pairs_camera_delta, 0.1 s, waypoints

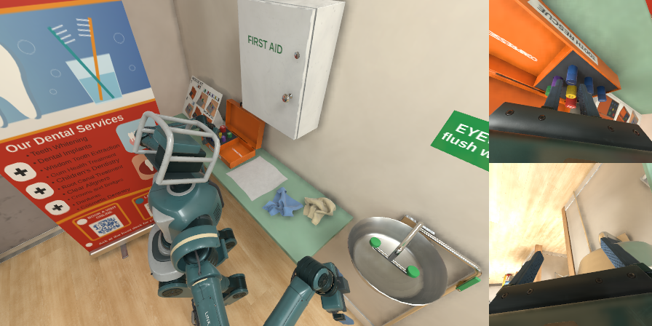R 292 396 663, 60 60 52, 7 -69 72, 110. L -181 -156 1397, 23 31 92, -91 -25 32, 31. Base. Camera 935, -4 -73 -69

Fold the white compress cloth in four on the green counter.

R: position x=+1 y=+0 z=+1 rotation rx=+0.0 ry=-0.3 rz=-0.2 | L: position x=+4 y=-8 z=-12 rotation rx=-1.3 ry=+4.4 rz=+6.1 grip=+5 | base forward=+1 left=+0 turn_left=+0.0
